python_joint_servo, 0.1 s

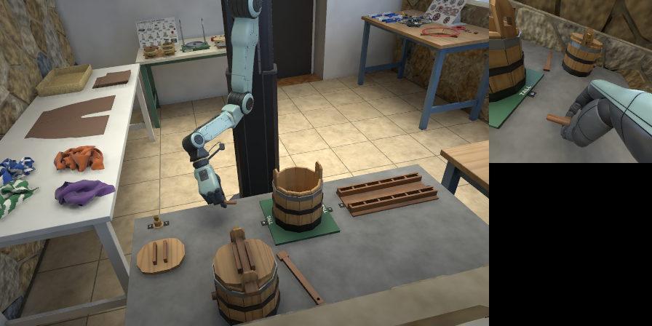R joints 31 8 83 35 -73 -36, 565 -127 67, -5 30 -95, 99 11 -2, 8, tips 20 36 149, 22 73 150, 8 54 76, -13 51 67. Torso joints 759. Base. Camera 1584 55 935, -83 -7 -56, -3 100 -8
arm.servo_j([0.542, 0.147, 1.455, 0.610, -1.267, -0.628])
arm.gripper.move(0.008)
arm.move_thumb(0.020, 0.036, 0.149)
arm.move_index(0.022, 0.073, 0.150)
arm.move_middle(0.008, 0.054, 0.076)
arm.move_ring(-0.013, 0.051, 0.067)
torso.move(0.759)
base.move(0.000, 0.000, 0.000)

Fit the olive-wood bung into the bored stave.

arm.servo_j([0.432, 0.045, 1.629, 0.432, -1.162, -0.326])
arm.gripper.move(0.000)
arm.move_thumb(0.022, 0.054, 0.144)
arm.move_index(0.024, 0.056, 0.145)
arm.move_ring(-0.013, 0.051, 0.068)
